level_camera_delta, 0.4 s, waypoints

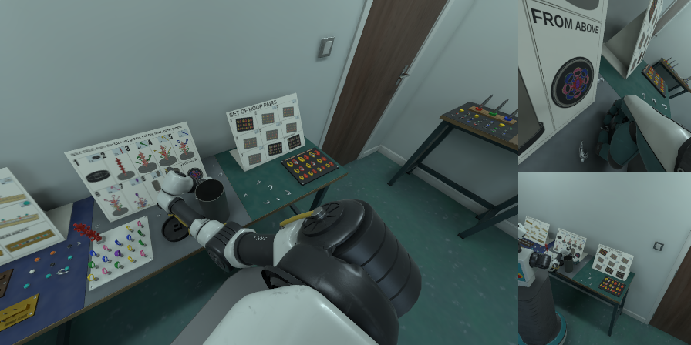R -230 667 475, 0 100 0, 68 0 73, 5, tips 18 33 106, 18 61 108, 6 44 74, -10 40 66, -21 39 59. Base. Head -48 47. Camera 664, 0 74 68, 100 -1 0

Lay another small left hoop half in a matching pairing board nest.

R500501500500500500496t500505500i500495500m500500500r500500500l500500500 B500500500
